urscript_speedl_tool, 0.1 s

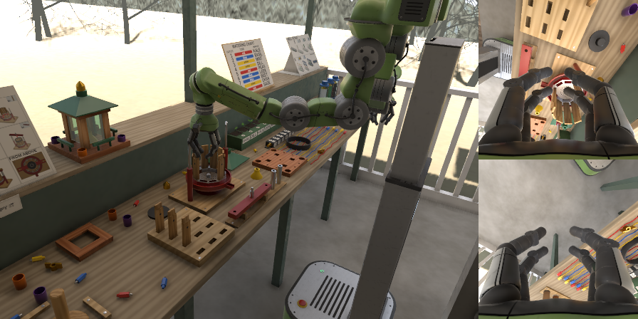R 770 584 1700, 0 100 0, -98 0 -18, 35, tips 18 -26 147, 18 26 147, -18 26 147, -18 -26 147. L -100 517 1088, 0 100 1, -96 0 27, 17, tips 18 17 147, 18 -17 146, -18 -17 147, -18 17 146. Base. Camera 785, 2 44 90, 100 -5 0

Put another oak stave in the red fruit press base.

speedl(in_tool([0.000, 0.000, 0.000, 0.00, 0.00, 0.00]), a=5) # right
rq_move(183) # right
set_thumb([0.000, 0.000, 0.000]) # right
set_index([0.000, 0.000, 0.000]) # right
set_middle([0.000, 0.000, 0.000]) # right
set_ring([0.000, 0.000, 0.000]) # right
speedl(in_tool([0.239, -0.032, 0.079, -0.02, -0.03, 0.40]), a=5) # left
rq_move(220) # left
set_thumb([0.000, 0.000, 0.000]) # left
set_index([0.000, 0.000, 0.000]) # left
set_middle([0.000, 0.000, 0.000]) # left
set_ring([0.000, 0.000, 0.000]) # left
set_base([0.000, 0.000, 0.00])
